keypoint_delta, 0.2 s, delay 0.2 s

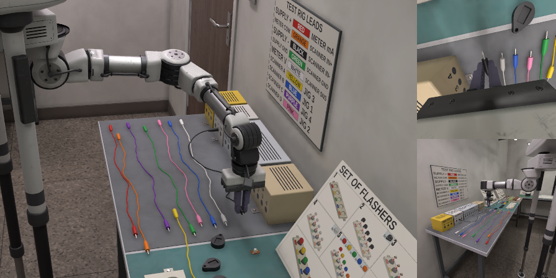R 133 887 1254, 1 100 -1, -96 1 -29, 10. Base. Camera 946, 2 47 88, 100 -5 0

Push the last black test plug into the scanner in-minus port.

R486480557487499501510499498 B500500500
